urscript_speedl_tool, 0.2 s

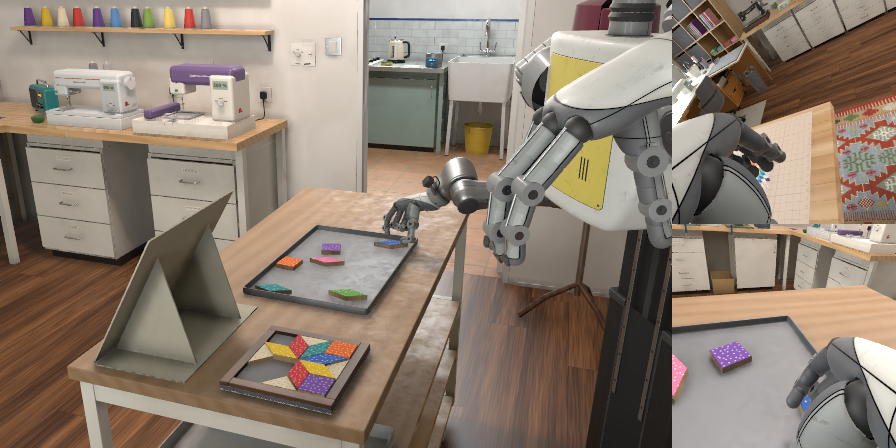R 146 599 1517, -40 88 -26, -53 1 85, 30, tips 15 19 122, 16 83 124, 7 47 80, -11 43 72. L 180 169 441, 0 100 0, 99 0 14, 104, tips 9 10 133, 25 -112 135, 7 -113 135, -11 -113 131. Base. Camera 651, 0 35 94, 100 0 0

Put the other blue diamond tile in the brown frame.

speedl(in_tool([-0.107, 0.107, -0.042, -0.28, -0.03, 0.50]), a=5) # right
rq_move(181) # right
set_thumb([0.000, 0.000, 0.000]) # right
set_index([0.000, 0.000, 0.000]) # right
set_middle([0.000, 0.000, 0.000]) # right
set_ring([0.000, 0.000, 0.000]) # right
speedl(in_tool([0.000, 0.002, 0.000, 0.00, 0.00, 0.00]), a=5) # left
rq_move(0) # left
set_thumb([0.000, 0.000, 0.000]) # left
set_index([0.000, 0.000, 0.000]) # left
set_middle([0.000, 0.000, 0.000]) # left
set_ring([0.000, 0.000, 0.000]) # left
set_base([0.000, 0.000, 0.00])
